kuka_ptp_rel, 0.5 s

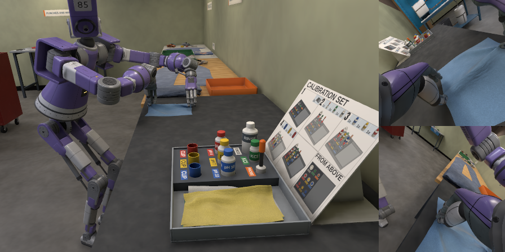R joints 98 18 -80 107 87 -64 -26, 360 114 41, 0 0 -100, -33 94 0, 0, tips 14 43 124, 22 49 125, 7 54 127, -13 47 121. L joints 96 51 -69 83 102 -64 -48, 562 201 35, 0 0 -100, -33 94 0, 51, tips 14 -34 124, 21 -100 126, 4 -100 125, -12 -100 122. Torso joints 389. Base. Camera 1026 -1269 480, -28 89 -36, 96 29 -3

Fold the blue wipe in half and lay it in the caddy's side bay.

L: PTP_REL {A1 -1.87, A2 2.23, A3 -0.17, A4 1.33, A5 0.68, A6 1.39, A7 -1.69}
L: GRIP(51.2)
